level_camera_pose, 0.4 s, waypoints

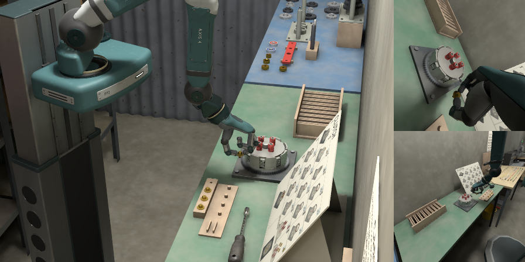R 104 959 1503, 3 98 -21, 98 0 18, 6, tips 18 32 107, 19 61 108, 6 44 63. Base. Camera 1041, -1 50 86, 100 2 0
R526740626503598479598500518006t500500500i500500500m500500500 B500500500

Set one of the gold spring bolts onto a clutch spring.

R546731637505598480596500527000t501508496i501491495
